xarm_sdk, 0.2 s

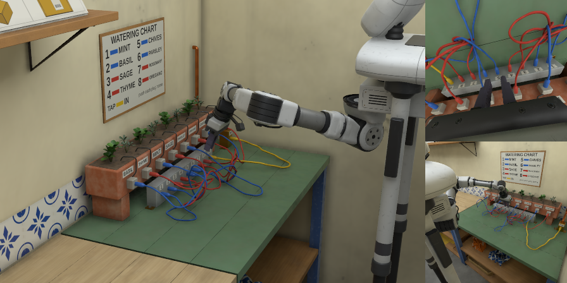R 782 -31 162, 37 2 -93, -2 100 1, 21. Base. Camera -127 1947 928, 39 -86 -33, -91 -41 1
arm.set_servo_cartesian([781.7, -30.8, 161.7, 179.4, 21.5, -179.1])
arm.set_gripper_position(159)
base.move(0.0, 0.0, 0.0)

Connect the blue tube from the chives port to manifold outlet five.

arm.set_servo_cartesian([743.2, -32.0, 211.6, 179.5, 21.1, -179.0])
arm.set_gripper_position(468)
